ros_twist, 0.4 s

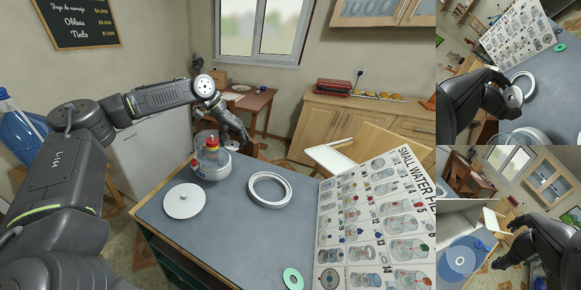R 410 -431 333, 30 8 -95, 92 24 31, 72, tips 13 -3 105, 20 81 105, 5 82 105, -9 34 56, -18 32 50. L 534 222 247, 0 -1 -100, -34 94 -1, 46, tips 13 -10 104, 20 -68 105, 5 -69 105, -9 -36 47, -18 -35 43. Base. Head 30 35. Camera 129 43 558, 71 41 -58, 50 -87 0

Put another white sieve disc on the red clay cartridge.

right_twist: {linear: {x: 0.000, y: 0.001, z: 0.000}, angular: {x: 0.00, y: 0.00, z: 0.00}}
right_gripper: {position: 0.072}
right_thumb: {thumb_x: 0.000, thumb_y: 0.000, thumb_z: 0.000}
right_index: {index_x: 0.000, index_y: 0.000, index_z: 0.000}
right_middle: {middle_x: 0.000, middle_y: 0.000, middle_z: 0.000}
right_ring: {ring_x: 0.000, ring_y: 0.000, ring_z: 0.000}
right_little: {little_x: 0.000, little_y: 0.000, little_z: 0.000}
left_twist: {linear: {x: 0.151, y: 0.224, z: -0.010}, angular: {x: 0.00, y: 0.00, z: 0.64}}
left_gripper: {position: 0.031}
left_thumb: {thumb_x: 0.000, thumb_y: 0.000, thumb_z: 0.000}
left_index: {index_x: 0.000, index_y: 0.000, index_z: 0.000}
left_middle: {middle_x: 0.000, middle_y: 0.000, middle_z: 0.000}
left_ring: {ring_x: 0.000, ring_y: 0.000, ring_z: 0.000}
left_little: {little_x: 0.000, little_y: 0.000, little_z: 0.000}
cmd_vel: {linear: {x: 0.000, y: 0.000}, angular: {z: 0.000}}
head: {pan: 0.00, tilt: 0.00}
